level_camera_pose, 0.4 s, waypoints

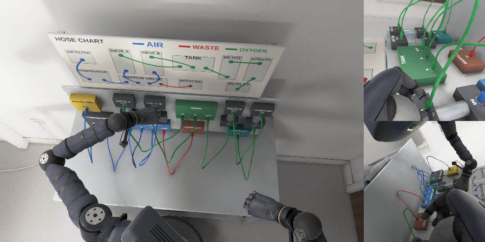R 254 987 133, 7 91 41, -99 0 16, 19, tips 15 23 124, 15 71 126, 6 44 74, -10 40 66, -21 39 59. L -132 1086 540, 9 70 70, -99 0 12, 1, tips 17 -35 124, 17 -57 125, 7 -45 63, -10 -43 56, -22 -42 51. Base. Camera 1442, 0 91 42, 100 1 0
R563747283507591541401500516019t500500500i500500500m500500500r500500500l500500500 L467772385509570570401500512001t500500500i500500500m500500500r500500500l500500500 B500500500

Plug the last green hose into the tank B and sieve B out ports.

R563747283507590542401500516020i500500499 L467771386505572569400500507000t504471487i504527486
